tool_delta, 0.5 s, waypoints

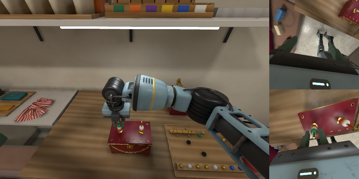R -76 442 308, 0 100 0, 100 0 -3, 31. L -326 203 98, 0 100 0, 99 0 12, 110. Base. Head -7 37. Camera 1409, 0 60 80, 100 0 0

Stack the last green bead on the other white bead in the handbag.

R504532444499500501500 L500500500 B499500500 E500500
